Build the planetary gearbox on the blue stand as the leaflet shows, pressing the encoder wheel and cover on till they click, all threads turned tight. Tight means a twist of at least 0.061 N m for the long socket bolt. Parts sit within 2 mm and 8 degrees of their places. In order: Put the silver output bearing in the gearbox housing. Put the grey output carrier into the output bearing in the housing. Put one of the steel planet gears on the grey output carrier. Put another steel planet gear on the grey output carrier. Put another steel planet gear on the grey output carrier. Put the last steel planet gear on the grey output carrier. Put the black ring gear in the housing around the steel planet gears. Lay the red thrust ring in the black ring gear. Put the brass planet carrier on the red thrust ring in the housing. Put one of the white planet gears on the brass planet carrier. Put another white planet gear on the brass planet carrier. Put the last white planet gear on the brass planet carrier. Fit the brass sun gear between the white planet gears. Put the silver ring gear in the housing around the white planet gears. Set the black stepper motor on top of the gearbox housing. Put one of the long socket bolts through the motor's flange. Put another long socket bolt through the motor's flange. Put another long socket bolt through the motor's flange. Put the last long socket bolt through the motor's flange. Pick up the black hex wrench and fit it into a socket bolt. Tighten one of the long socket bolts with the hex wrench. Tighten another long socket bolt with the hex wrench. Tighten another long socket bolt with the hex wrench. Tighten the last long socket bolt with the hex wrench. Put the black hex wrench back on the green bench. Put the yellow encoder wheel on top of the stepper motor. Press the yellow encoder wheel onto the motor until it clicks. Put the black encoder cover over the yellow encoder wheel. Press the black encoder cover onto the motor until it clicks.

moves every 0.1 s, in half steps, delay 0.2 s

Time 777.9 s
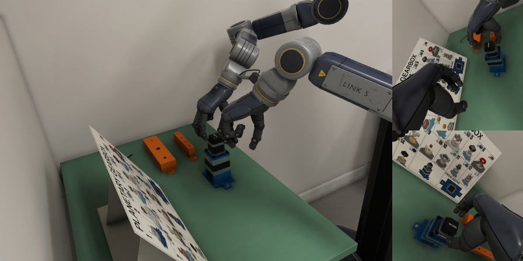C529 R504610451500600500409500459059t515510625i524584626m507584626r491540566l478540559e536563541 L519594404500600500588500452030t515476624i524430625m506431625r490460566l479460560e597567342

R513450534e506470529
R518442551e515468546
R523438567
R526448572 L502498502
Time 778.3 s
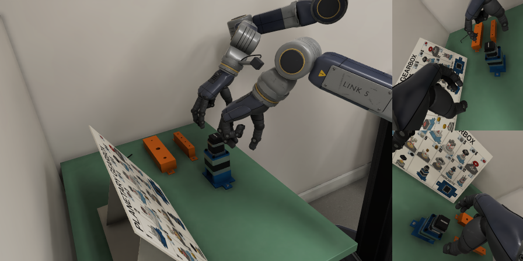C529 R505601456500600500409500459080t515499625i524594626m507594625r491540566l478540559e536558545 L519594404500600500588500452030t515476624i524430625m506431625r490460566l479460560e597567342

R526464570
R521480555
R513492536
R507498517
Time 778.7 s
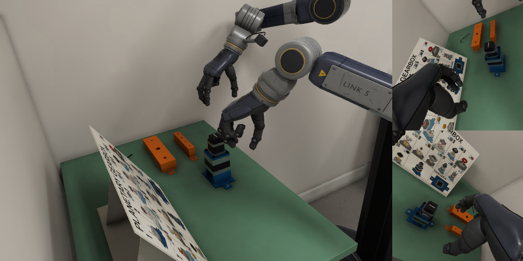C529 R510591471500600500409500459080t515499625i524594626m507594625r491540566l478540559e544554558 L519593404500600500588500452030t515476624i524430625m506431625r490460566l479460560e597567342

R503500506e503494504
hold
hold
hold
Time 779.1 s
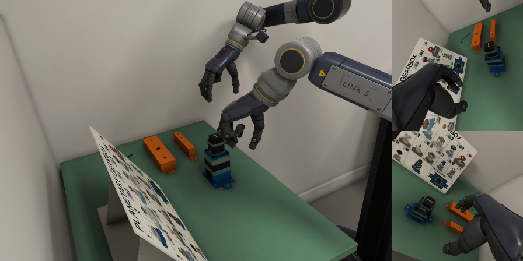C529 R511591474500600500409500459080t515499625i524594626m507594625r491540566l478540559e548554562 L519594404500600500588500452030t515476624i524430625m506431625r490460566l479460560e597567342

hold
hold
hold
hold
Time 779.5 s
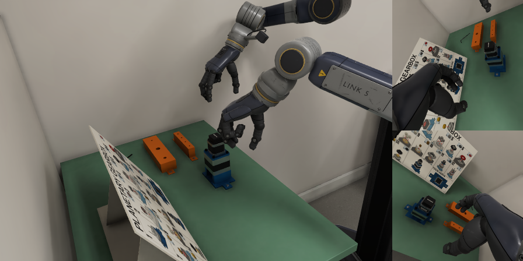C529 R512591474500600500409500459080t515499625i524594626m507594625r491540566l478540559e548553562 L519594404500600500588500452030t515476624i524430625m506431625r490460566l479460560e597567342

hold
hold
hold
hold
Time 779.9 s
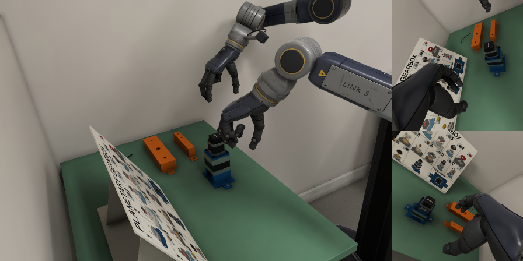C529 R511591474500600501409500459080t515499625i524594626m507594625r491540566l478540559e548553562 L519594404500600500588500452030t515476624i524430625m506431625r490460566l479460560e597567342

done
